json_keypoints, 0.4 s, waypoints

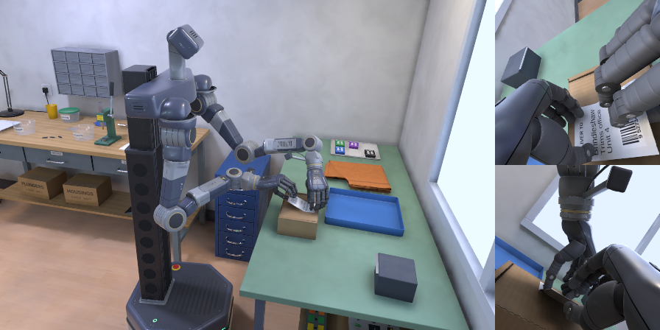R 492 -92 115, 76 -11 -64, 64 -10 77, 17, tips 15 30 124, 21 63 126, 4 62 125, -12 62 121, -28 65 110. L 571 -108 90, 1 -1 -100, -17 98 -1, 36, tips 15 -21 124, 21 -72 125, 4 -72 125, -12 -73 122, -27 -75 109. Base. Camera 405 -1384 816, -6 91 -41, 100 8 3
{"right": {"points": [400.7, -79.1, 192.4, 479.8, -90.5, 101.0, 503.5, -94.2, 129.5], "thumb": [14.8, 30.0, 123.9], "index": [21.0, 62.5, 125.8], "middle": [3.9, 62.1, 125.1], "ring": [-12.5, 62.1, 121.1], "little": [-27.7, 64.8, 109.6]}, "left": {"points": [569.7, -106.7, 210.0, 565.7, -80.1, 89.7, 575.5, -135.6, 90.3], "thumb": [15.1, -20.8, 124.5], "index": [20.8, -72.2, 124.9], "middle": [3.9, -72.1, 125.2], "ring": [-12.1, -72.8, 121.8], "little": [-27.2, -75.4, 109.1]}, "base": [0.0, 0.0, 0.000]}

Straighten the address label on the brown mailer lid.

{"right": {"points": [392.0, -78.4, 192.2, 471.4, -89.9, 101.1, 494.4, -93.5, 128.8], "thumb": [14.2, 31.3, 123.9], "index": [21.0, 62.6, 125.8], "middle": [4.0, 61.7, 125.1], "ring": [-12.5, 61.7, 121.1], "little": [-27.6, 64.9, 109.6]}, "left": {"points": [569.8, -105.8, 205.3, 565.3, -79.2, 85.1, 575.1, -134.3, 85.6], "thumb": [14.3, -22.2, 124.5], "middle": [3.8, -75.1, 126.2], "ring": [-12.1, -72.6, 121.4], "little": [-27.3, -74.8, 109.1]}, "base": [0.2, 0.2, 0.000]}
